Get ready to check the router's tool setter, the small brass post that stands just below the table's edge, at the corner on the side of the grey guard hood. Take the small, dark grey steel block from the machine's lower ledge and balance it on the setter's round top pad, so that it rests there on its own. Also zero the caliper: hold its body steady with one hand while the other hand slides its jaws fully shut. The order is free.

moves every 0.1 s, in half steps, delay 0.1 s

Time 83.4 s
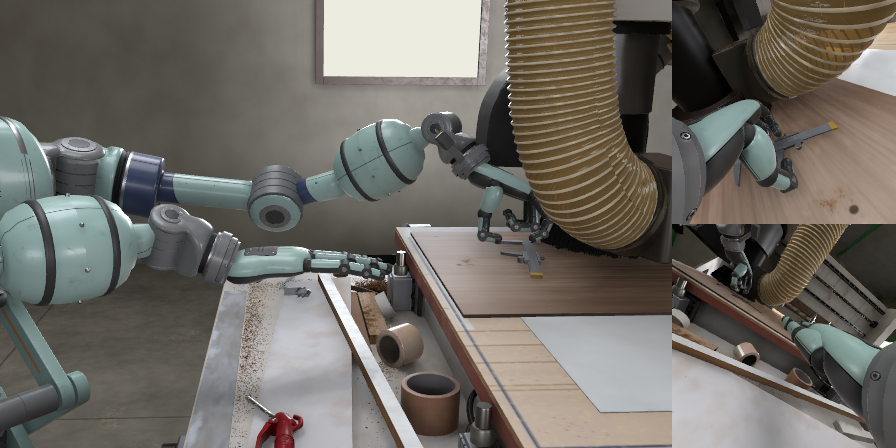C513 R498583474552585503585448499029t555604574i527644597m504654602r482645597e379550431 L570572523504595468401509514024t516481607i516426608m506457574r490459566e471559569

R560504505502500498500 L520512494
R540502505 L508510500
R518500502 L498506502
hold
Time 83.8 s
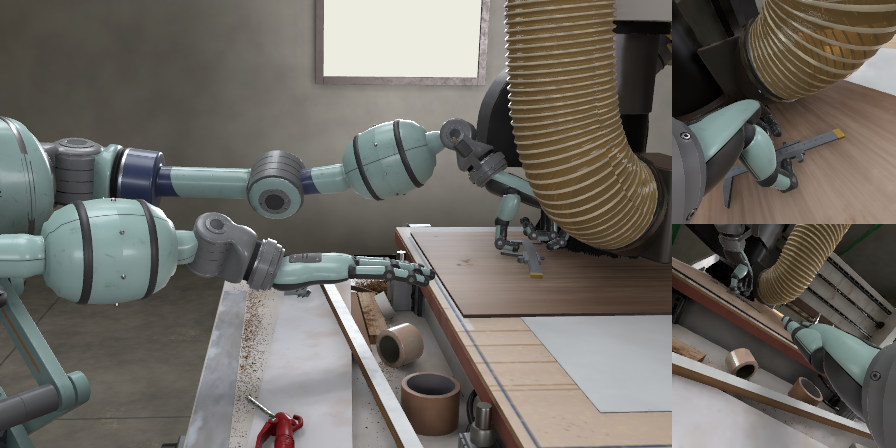C513 R508585475553585503585447499029t555604574i527644597m504654602r482645597e385550440 L575574522504595468401509514024t516481607i516426608m506457574r490459566e471554564

hold
L488500504
hold
hold
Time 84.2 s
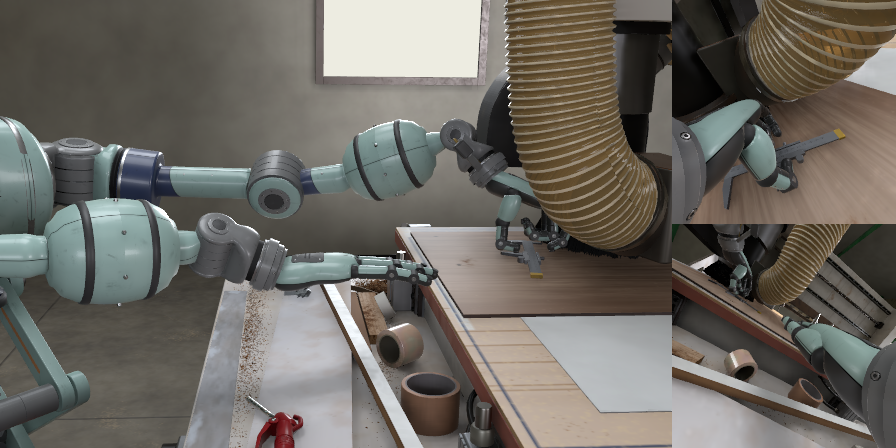C513 R508584474553585503585447499029t555604574i527644597m504654602r482645597e385550440 L575574522504595468401509514024t516481607i516426608m506457574r490459566e471554564

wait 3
R494500504 L490498502
hold
hold
R494500502
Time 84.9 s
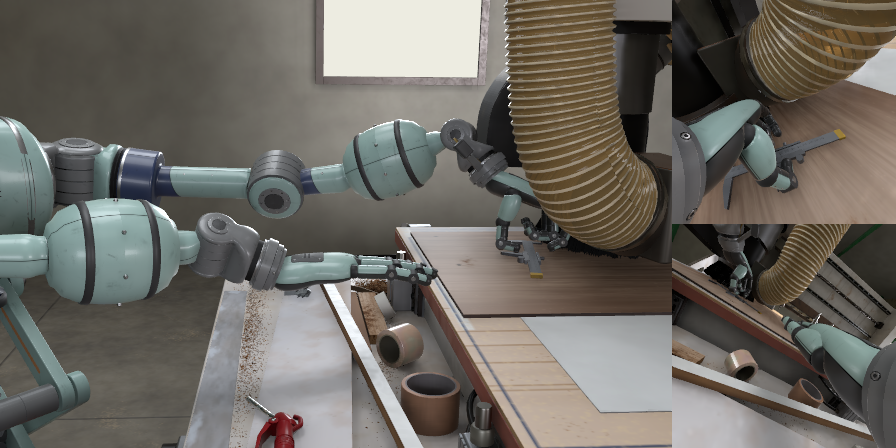C513 R508584475553585503585447499029t555604574i527644597m504654602r482645597e385550440 L575574522504595468401509514024t516481607i516426608m506457574r490459566e471554564

hold
L490502502500502502500
L486506500500504504500
L480506496500506506500
L480510500500504506500
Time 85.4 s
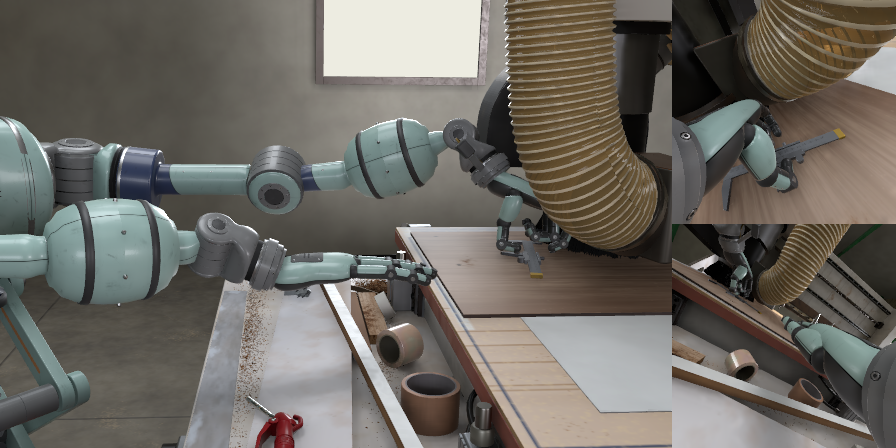C513 R508584475553585503585447499029t555604574i527644597m504654602r482645597e385550440 L575574522502595468401508515024t516481607i516426608m506457574r490459566e471551562

L484510502500502502500
L486512502
L486510502
L484510504t501500500
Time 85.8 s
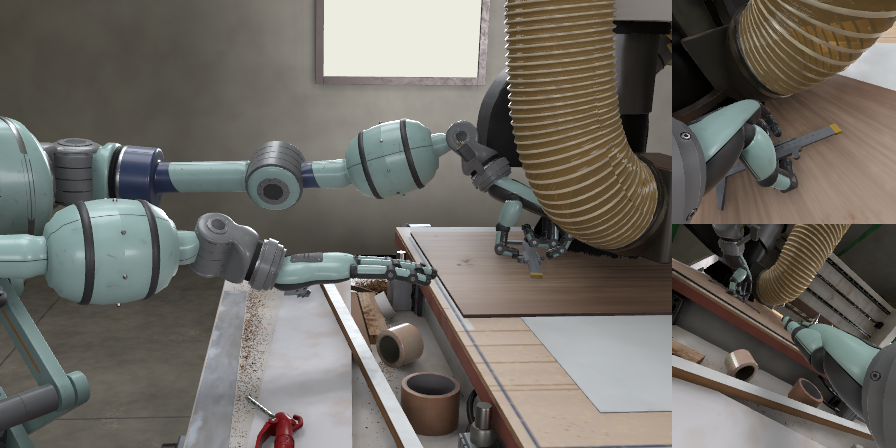C513 R508584475553585503585447499029t555604574i527644597m504654602r482645597e385550440 L574577521499595468402505517024t516481607i516426608m506457574r490459566e471550561

L484500504t501500500
R496500502
hold
hold
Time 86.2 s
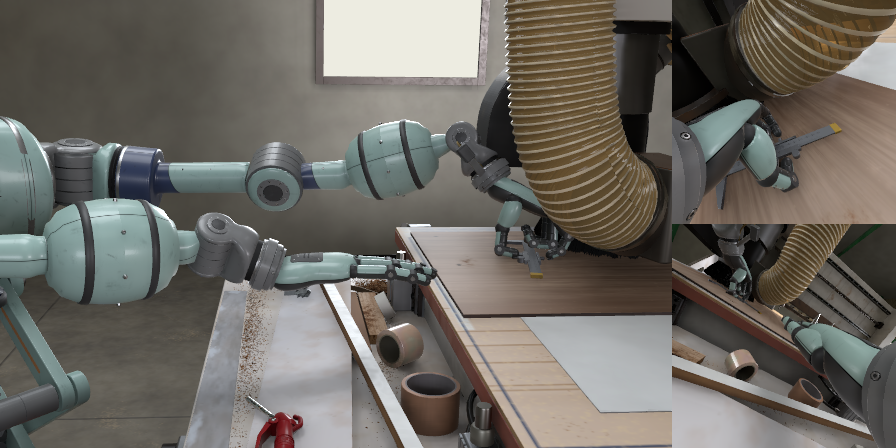C513 R508584475553585503585447499029t555604574i527644597m504654602r482645597e385550440 L574577521499595468402505517024t517480606i516426608m506457574r490459566e471550561

hold
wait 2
L486502502
hold
hold
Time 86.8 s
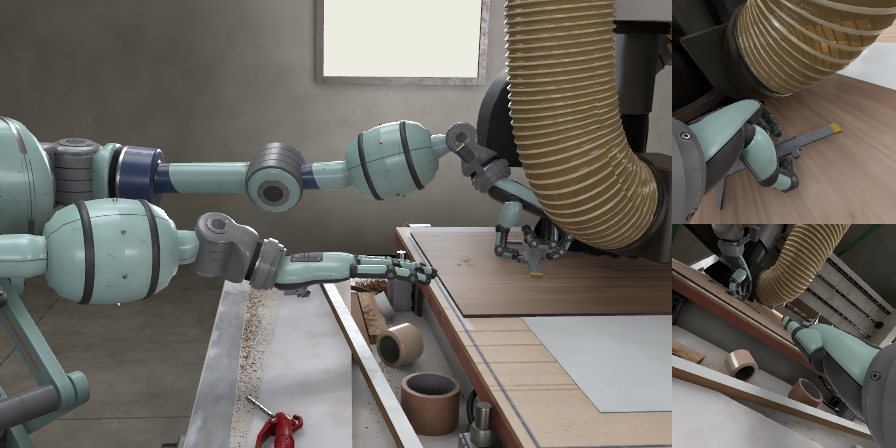C513 R508584475553585503585447499029t555604574i527644597m504654602r482645597e385550440 L574577521500595468402505517024t517480606i516426608m506457574r490459566e471550561

hold
L484502504
Lt499499500i500502500
Lt500496500i501505500
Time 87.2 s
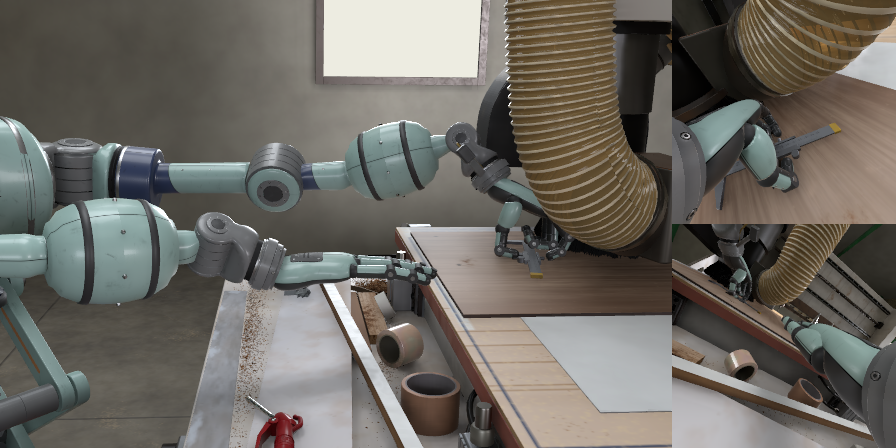C513 R508584475553585503585447499029t555604574i527644597m504654602r482645597e385550440 L574577521499595468402505517023t517480606i517426608m506457574r490459566e471551561

Li501505500
Li501505500
Lt500497500i500505500
Lt500497500i500505500
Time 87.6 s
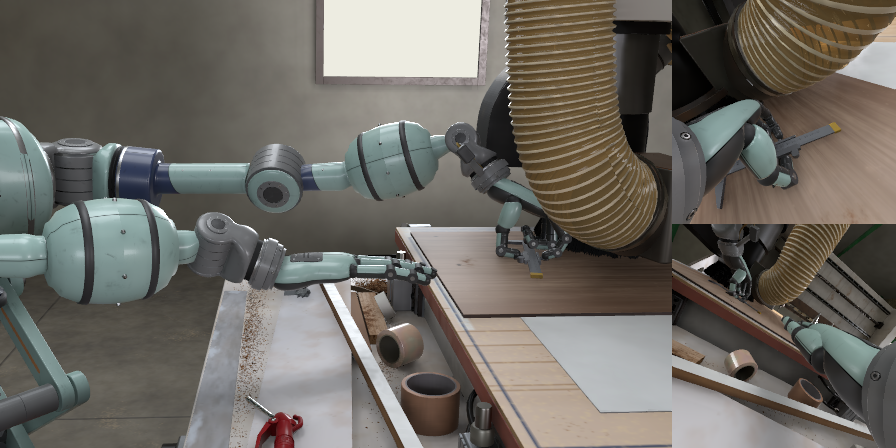C513 R508584475553585503585447499029t555604574i527644597m504654602r482645597e385550440 L574577521499595469402505517017t517477606i518432608m506457574r490459566e471551561

Lt500497500i500505500
Lt500497501i501505500
Lt500497500i500500499
Lt499500500i500501499
Lt500495498i501507497m500500499r500500499
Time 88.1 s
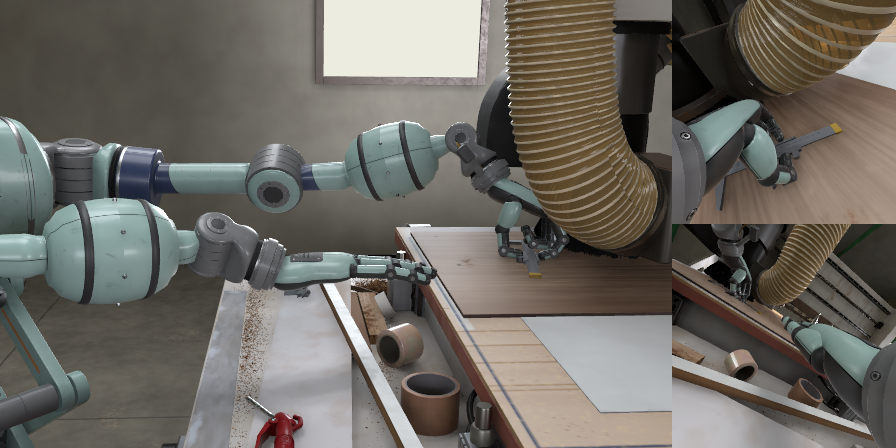C513 R508584475553585503585447499029t555604574i527644597m504654602r482645597e385550440 L574577521499595469402505517011t518473606i518436608m506457574r490459566e471551561

Lt501489496i503513494m500500497r500500497
Lt501485494i503516492
L486502502t501485493m500500497r500500497
Lm500500497r500500497
Lt502484492i504518490m500500497
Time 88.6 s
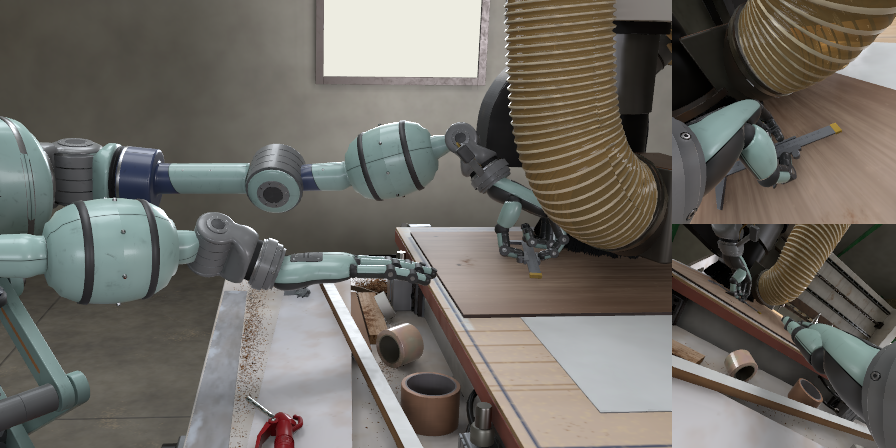C513 R508584475553585503585447499029t555604574i527644597m504654602r482645597e385550440 L574577521500595468402505517010t517472607i518437608m506457571r490459562e471551561

Lm500500497r500500497
Lm500500497
Lm500500497r500499497
hold
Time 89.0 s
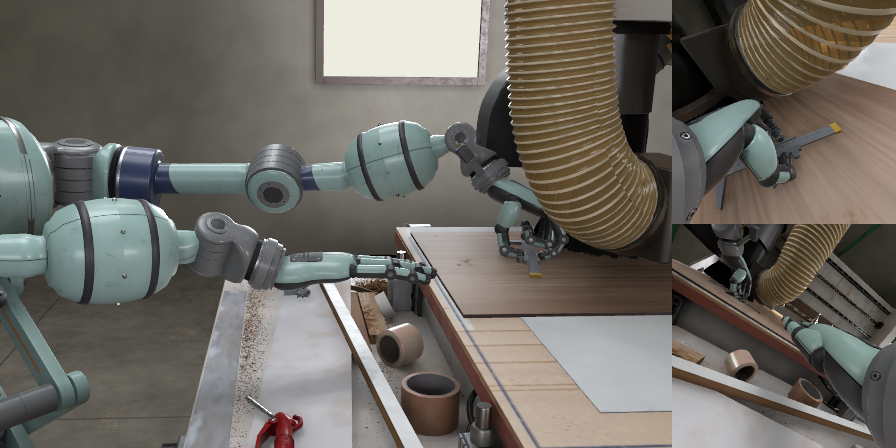C513 R508584475553585503585447499029t555604574i527644597m504654602r482645597e385550440 L574577521500595468402505518010t517472607i518437608m507457566r490459559e471551561

Lm500499498r500499498
hold
hold
R500500502 L486494502m500499499r500499499
R506502502 L482486498
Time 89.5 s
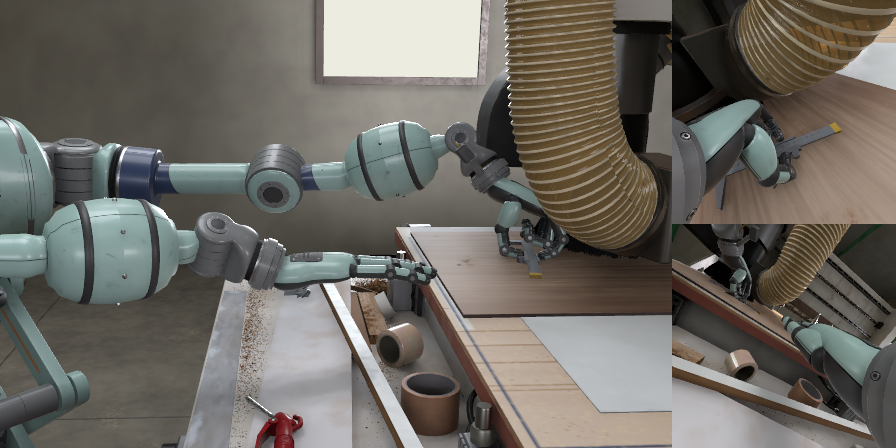C513 R508584475553585503585447499029t555604574i527644597m504654602r482645597e385550440 L574577521499595468402505518010t517472607i518437609m507456564r490458556e471551561

R506502504 L474484489500498498500t501486492i503516491
R504500504 L466488483t499490495i502511495m500500499
R504500504 L463492477t499491495i502510495
R508502502 L455492467t499489494i502512494
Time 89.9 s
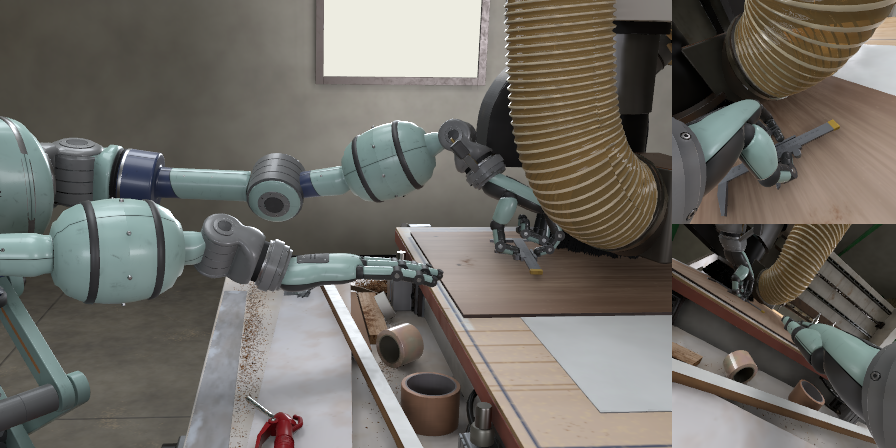C513 R510585475553585503585447499029t555604574i527644597m504654602r482645597e386550443 L570574518500595469402506517011t518472608i518437609m507455563r490457555e471558564

R510504502 L447496459t500488493i503514493
R512504502 L443498457t500486492i503515492
R512502502 L441496455t500484491i503517491
R510502504 L443496455500500500500t501484491i503517490
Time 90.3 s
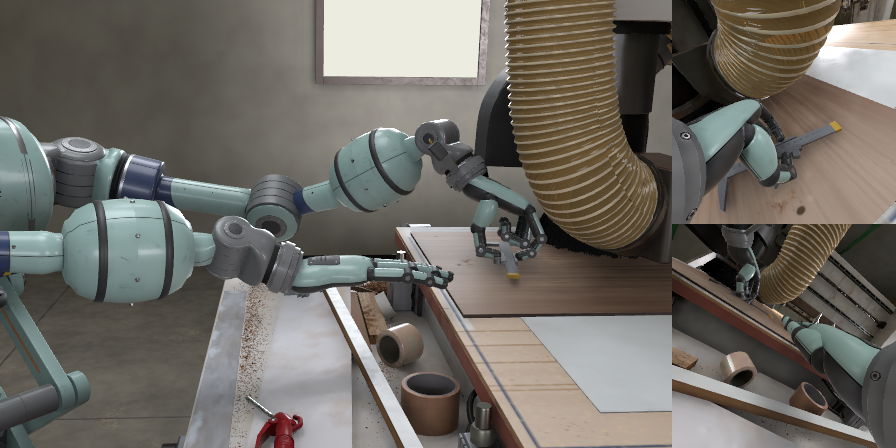C513 R514585475553585504585447499029t555604574i527644597m504654602r482645597e389550448 L560574509501595469402506517011t518472607i518437609m507455562r490457555e470568566

R506504502500500500500 L447498457
R502506502 L455500463498500500500
R500506504e507530528 L465500469
R494504504 L471502473500500500500
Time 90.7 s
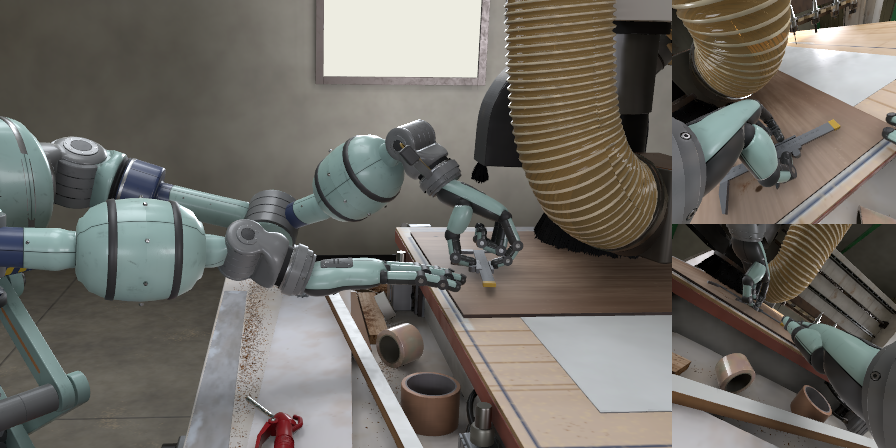C513 R517586475552585504585448499029t555604574i527644597m504654602r482645597e390550452 L550574500501595469402507516011t518472608i518437609m507455562r490457555e469572566

R490508502 L473502475
L475502477
R488504506 L478500479
L484500488
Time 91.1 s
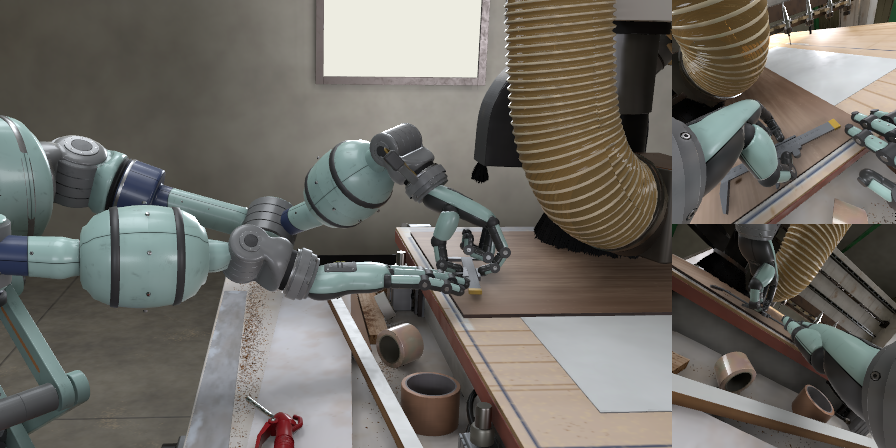C513 R518587474553585504585447499029t555604574i527644597m504654602r482645597e391553453 L545575494501595469402507516011t518472608i518437609m507455562r490457555e468574564

hold
R488500504
hold
hold
R490504510 L494498502
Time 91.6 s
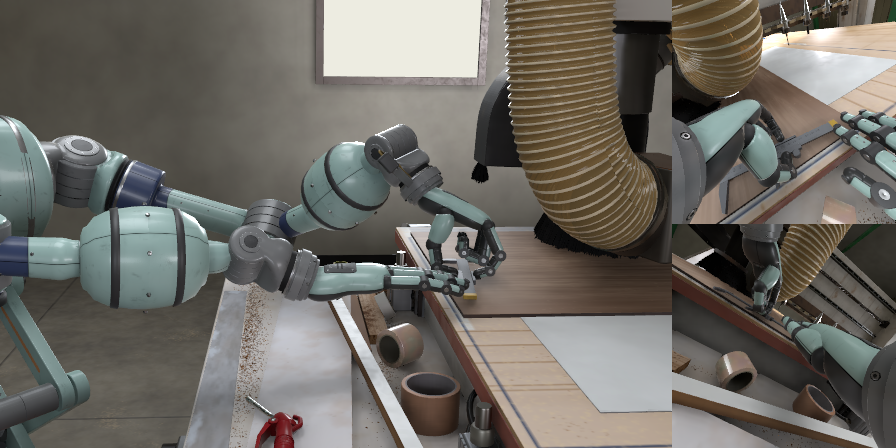C513 R518588475553585504585447499029t555604574i527644597m504654602r482645597e391553453 L543576493501595469402507516011t518472608i518437609m507455562r490457555e468575563

R492506518500498500500 L488498502
R492508520 L486498502
R490506516 L488498502
hold
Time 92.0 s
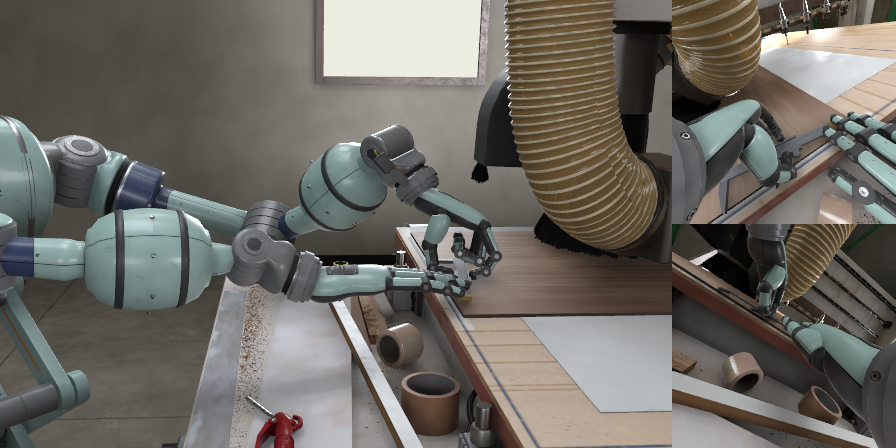C513 R519589477553585504585447500029t555604574i527644597m504654602r482645597e391554456 L541576492501595469402507516011t518472608i518437609m507455562r490457555e467576564

hold
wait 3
R488498504
hold
hold
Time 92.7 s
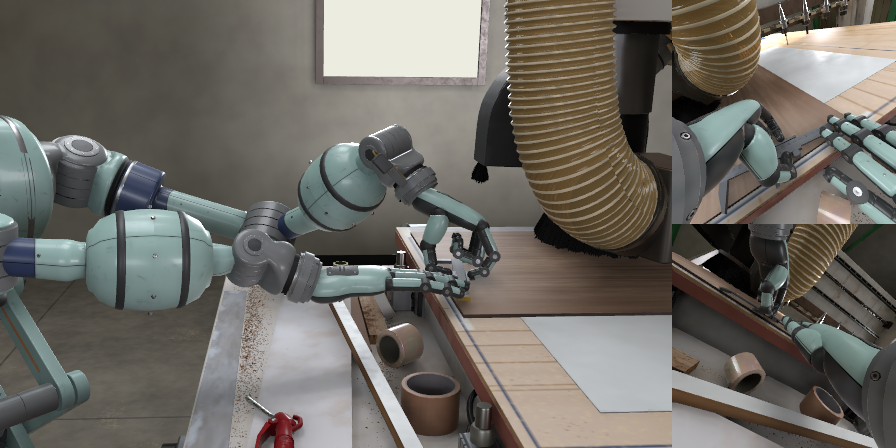C513 R519589478553585504585447500029t555604574i527644597m504654602r482645597e391554456 L541576492501595469402506516011t519472608i518437609m507455562r490457555e467576564

hold
R486500506
R486504508
R486508508 Lt499484490
R486512508
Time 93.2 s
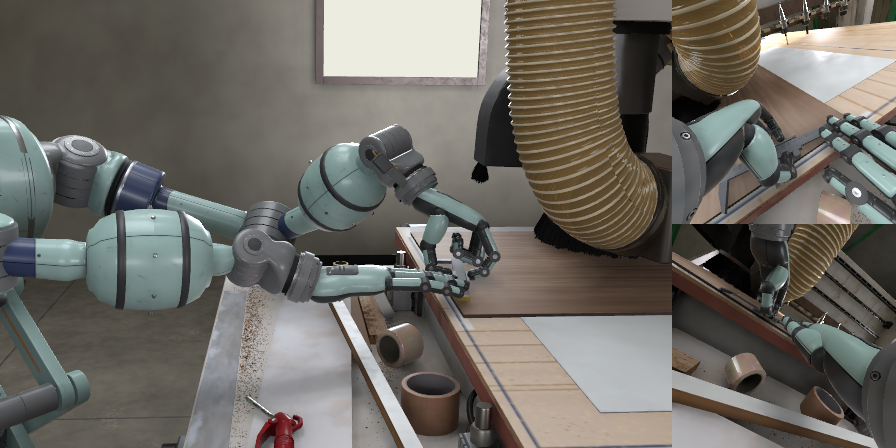C513 R519590478553585504585447500029t555604574i527644597m504654602r482645597e391555456 L541576492501595469402507516011t518472608i518437609m507455562r490457555e467576564

R486512506
R488512504
R488512504
R488512504
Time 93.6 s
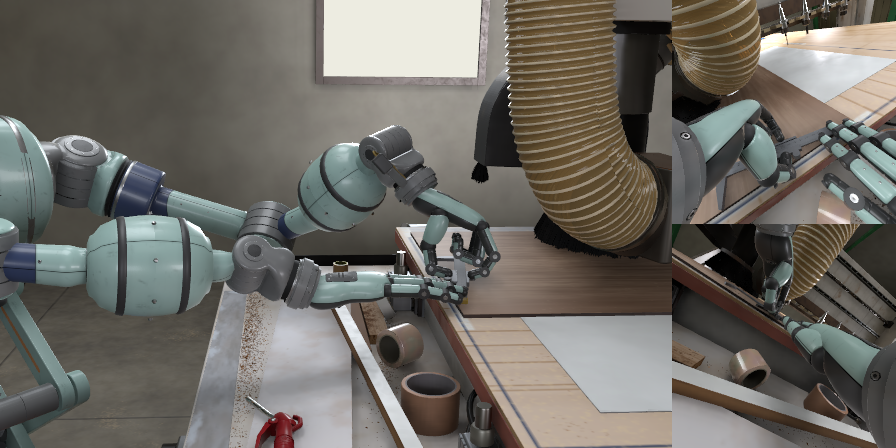C513 R519592478553585504585447500030t555604574i527644597m504654601r482645597e391556456 L541576492501595469402506516010t518472607i518437609m507455562r490457555e467576564

R486512504i500501499
R486512504i500501499m500498503
R486514504m500497504r500500501
R488500504500500500500i500499501m500495506
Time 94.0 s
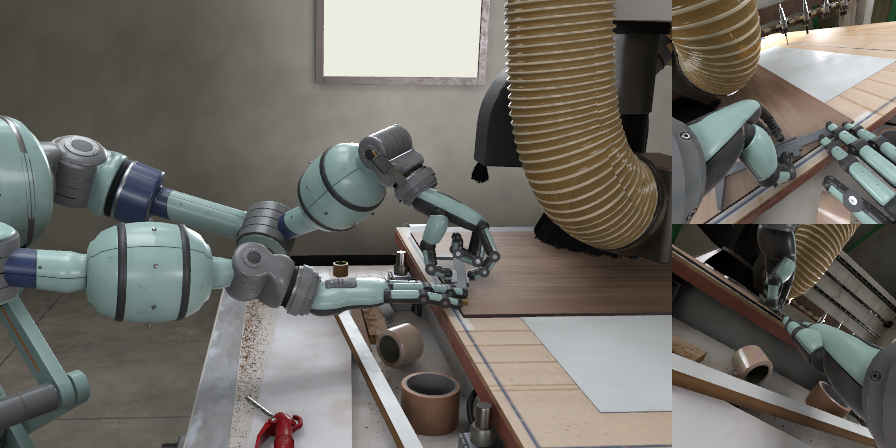C513 R519594478554584504584446500032t555604574i527646594m504657598r482645597e391557456 L541576492501595469402507516010t518472607i518437609m507455562r490457555e467576564

R486498504500500502500m500494507
Rm500495506r500499501
Ri500498502m500496504r500500499 L496498502
R486502504m500495505r500501499
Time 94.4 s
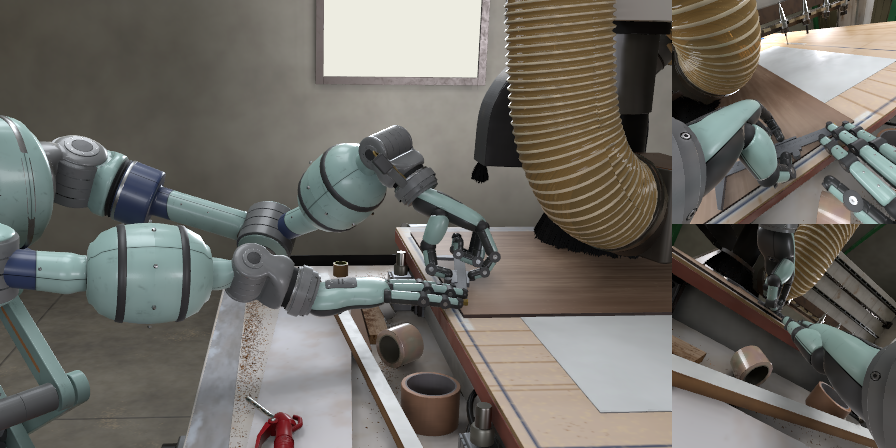C513 R519593478554584504584446500031t555604574i527645595m504656600r482645598e391557456 L541576492501595469402506516010t518471607i518437609m507455562r490457555e467576564

Ri500499501r500500499
Rm500494506r500499500
R486508504500502504500m500495506
R486514504i499499501
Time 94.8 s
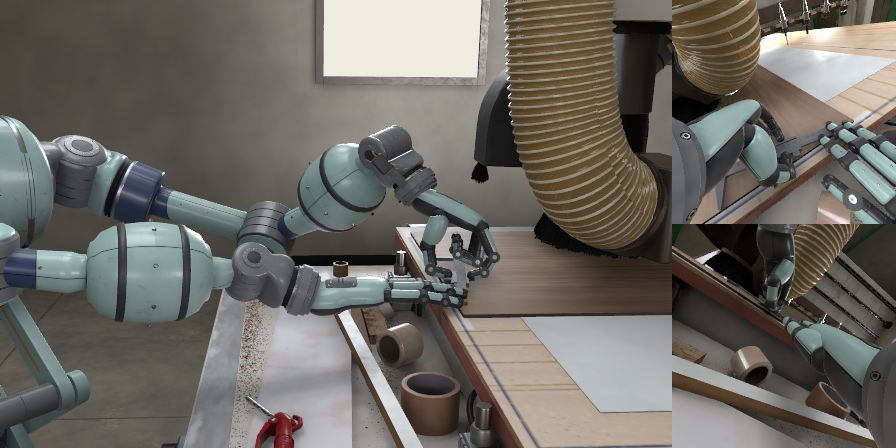C513 R519593478554584504584446500030t555604574i527644596m504655600r482644597e391557456 L541576492501595469402507516010t518471607i518437609m507455562r490457555e467576564

R486516504
Ri499498502m500493508r500501499
Ri499498503
Rm500492509r500501500
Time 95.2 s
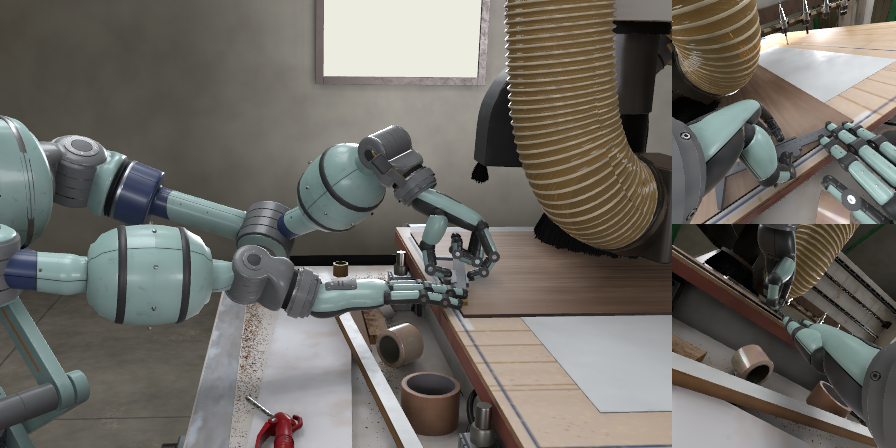C513 R519594479555584504584445500031t555604574i527645595m505656598r482646596e391558457 L541576492501595469402507516010t518471607i518437609m507455562r490457555e467576564

Ri499497504m500491510r500499502
Ri499497503 L498496506
Ri499497504m500491510 L500496512
Rm500490511 L501498522
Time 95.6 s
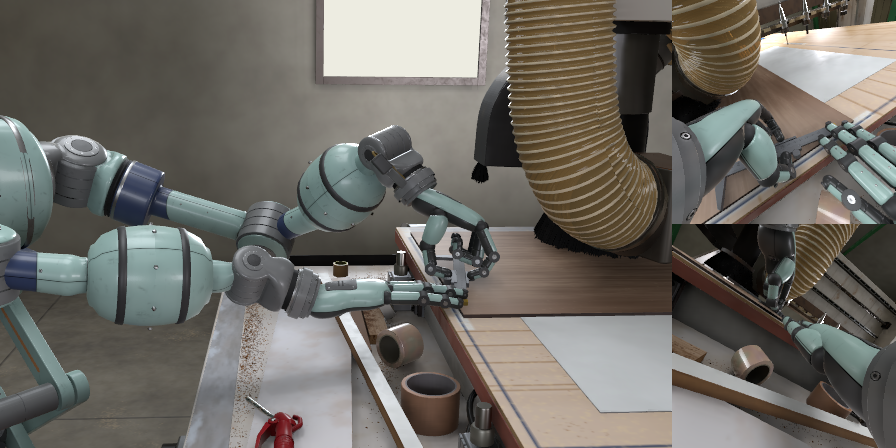C513 R519594479555583504583445500030t555604574i527644596m504656599r482645597e391558457 L541576493501595469402507516010t518471607i518437609m507455562r490457555e467576565

Ri500497503 L503498530
Ri500498502m500489512 L505498538
Ri499498502m500489512 L505496540
Ri499499500m500489512 L505498540
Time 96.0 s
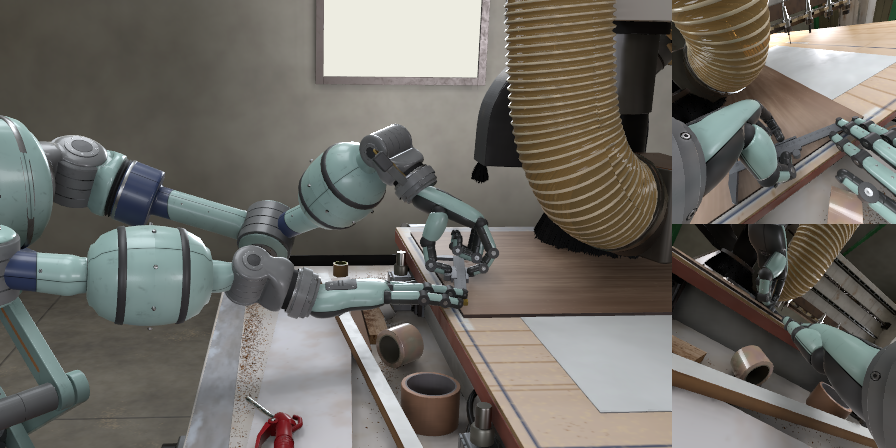C513 R519594479555583504583445500029t555604574i527642599m504655600r482645597e391558457 L542576498501595469402507516010t518471607i518437609m507455562r490457555e467577568

Rm500489512 L505498538
Ri500500499m500489511 L505500534
Ri500500499m500488511 L505498530
Ri500500498 L503500524
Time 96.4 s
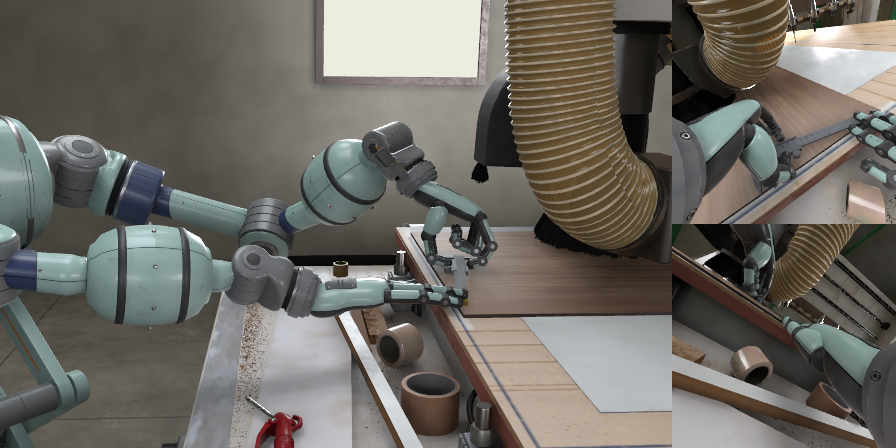C513 R519593479556583504583444500029t555604574i527642599m504654601r482645597e391558457 L543576506501595469402507516010t518471607i518437609m507455562r490457555e467577574

Ri500500498 L502500520
Ri500501496m500488512 L500500516
Ri500502495 L502498512
Ri499502495 L502498510
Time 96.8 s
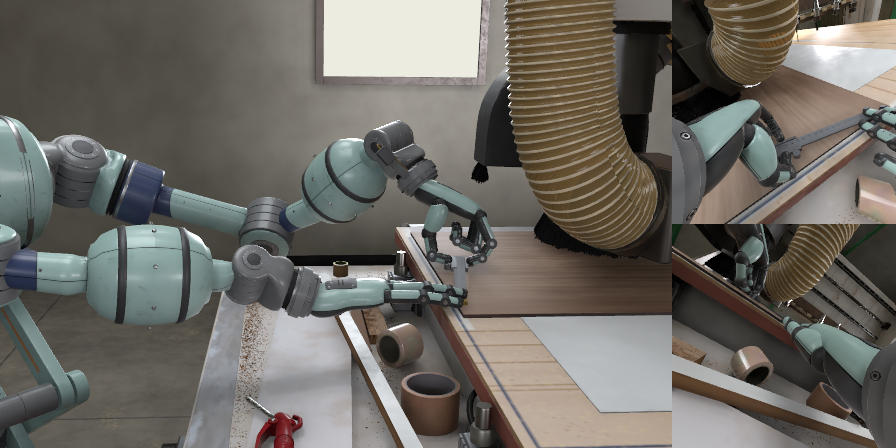C513 R519593479555583504583445500029t555604574i527643598m506654600r482645597e391558457 L544576509501595468402507516010t518471607i518437609m507455562r490457555e466577576

Ri499503495m497487513
Ri499501499m496486514
Ri500501501
R484512500m495486514
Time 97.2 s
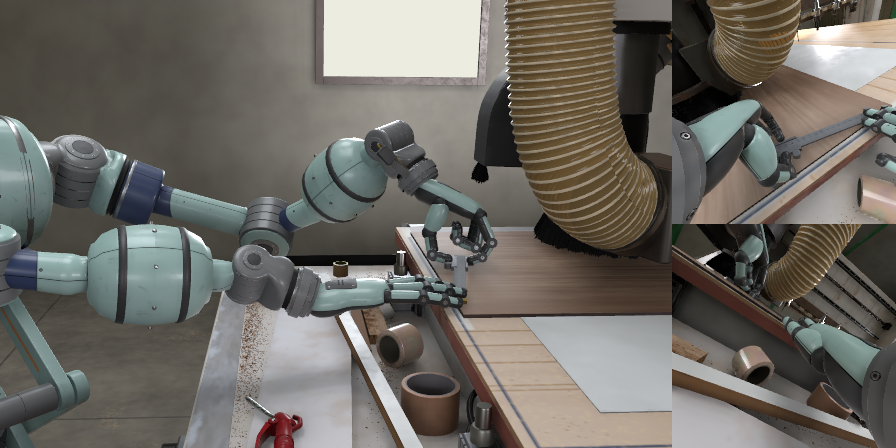C513 R519594479555583504583445500031t555604574i526645593m507655600r482645597e391558457 L544576510501595469402506517010t518471607i518437609m507455562r490457555e466577577

R484502500i500498504m495485515
R484484500m494485515
R482470498i500498502m494485514
R480460498m494488510 L498496504
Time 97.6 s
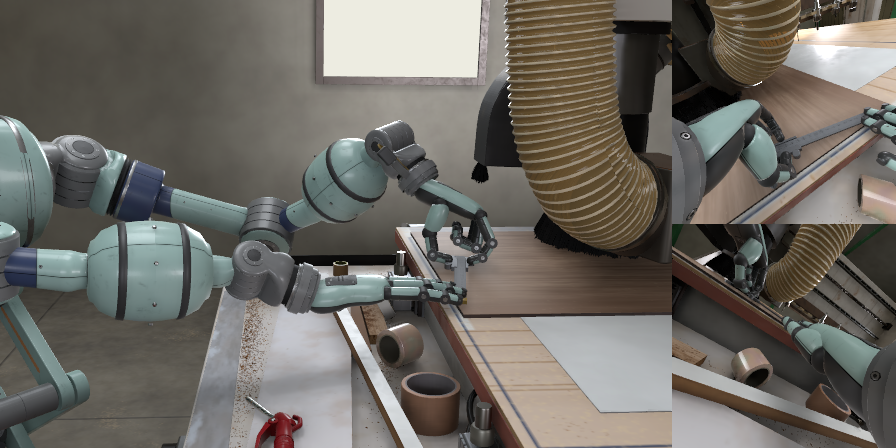C513 R519592479554584504584446500028t555604574i526644596m506651605r482645597e391556456 L544576510501595469402506517010t518471607i518437609m507455562r490457555e466577577

R466466499m496490508 L504494510
R448476501m500501500 L516496518500498500500
R436486498m503509492 L523496527
R424486498m504511490 L531496535500498500500
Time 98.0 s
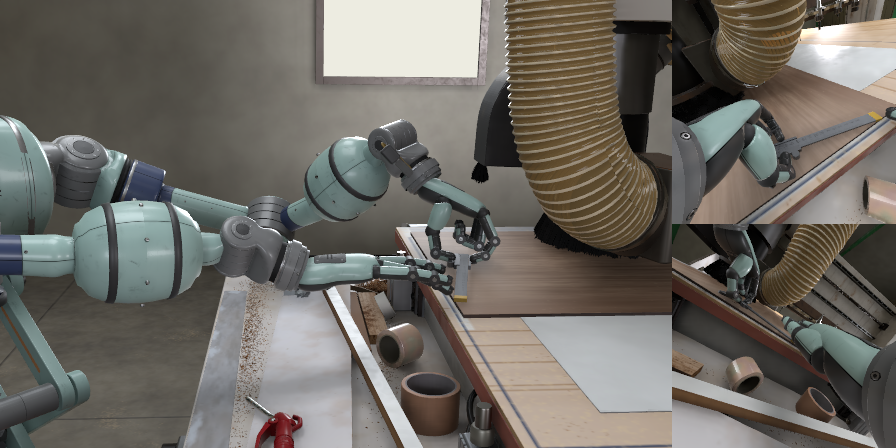C513 R513585478553585504585447499022t555604574i526643597m500639615r482645597e388552447 L546576512501595469401506516010t517471607i518437609m507455562r490457555e467576577

R410486498m503508492 L539496545500496500500
R404484498m501506494 L545496551
R408486498 L547496551498496498500
R424490500 L547496549498494498500
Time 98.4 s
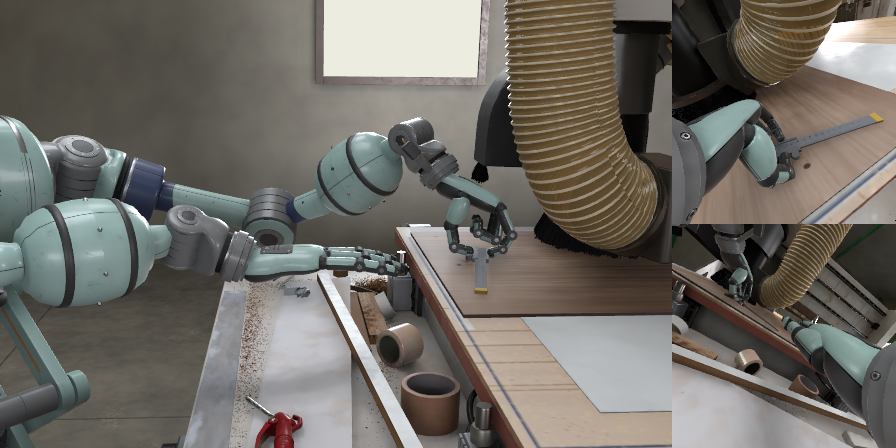C513 R494582477553584504585447499028t555604574i526643597m504652604r482645597e376552427 L556575522501595469401506514010t516471607i518437609m507455562r490457555e468571577

R444492501m500501499 L545498551
R466494501 L541498547500496500500
L535500543
R496498502500500500500 L527502533500496498500
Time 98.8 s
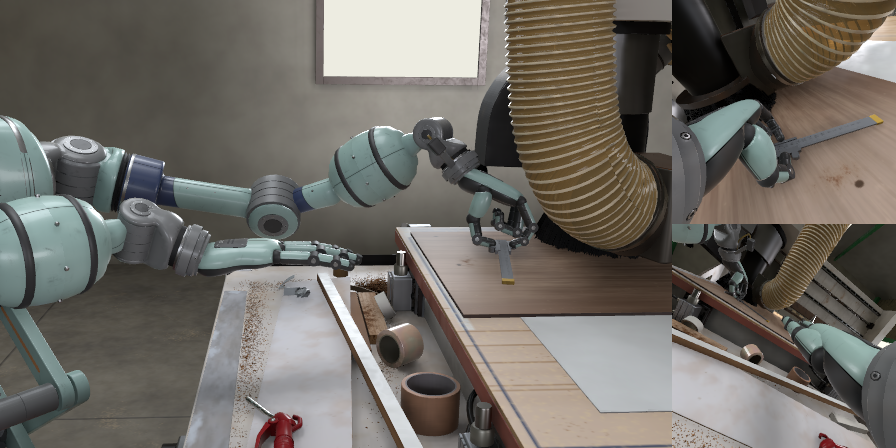C513 R483580476553585504585447499029t555604574i526643597m504653602r482645597e372552422 L567575532502595468401506511010t516471607i518437610m507455562r490457555e470564576

R498498502 L521504527
L510504514
L500500506
Lt502484490i503518490
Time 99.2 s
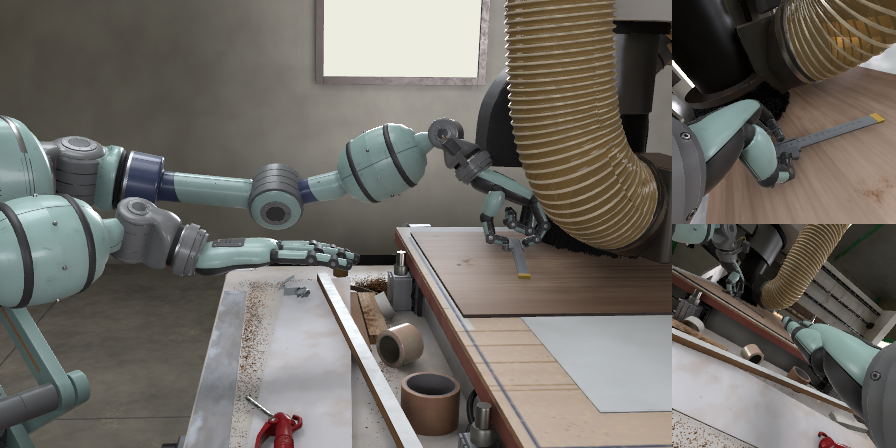C513 R483580476553585504585447499029t555604574i526643597m504653602r482645597e372552422 L571576536503595469401507510010t516471607i518437610m507455562r490457555e470561575

hold
hold
hold
L494500504t501489494i497515491
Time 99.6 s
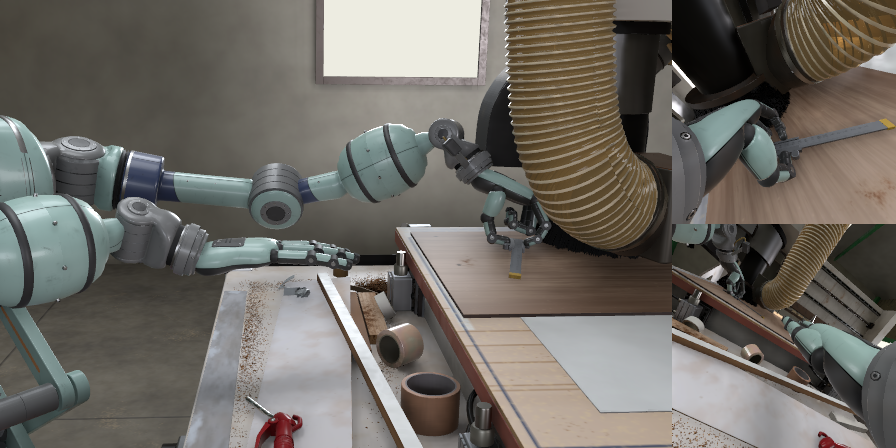C513 R483580476553585504585447499029t555604574i526643597m504653602r482645597e372552422 L572576536504595469401507510009t517470606i523437610m507455562r490457555e470561574

Lt501497499i499504498
Lt501501500i501500499
Lt500502500
Li501499499
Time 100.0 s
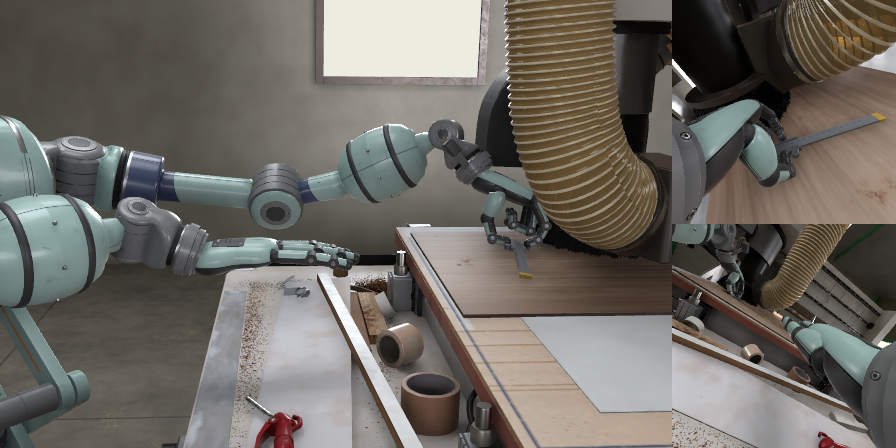C513 R483580476553585504585447499029t555604574i526643597m504653602r482645597e372552422 L572576536504595469401507509010t518470606i522436610m507455562r490457555e470561575

Lt500502500i501498500
Lt500504500i499495499m500501503r500501503
R498500502 Lt500507501i498493499m500501506r500502506
Lt499508500i496492498r500503507
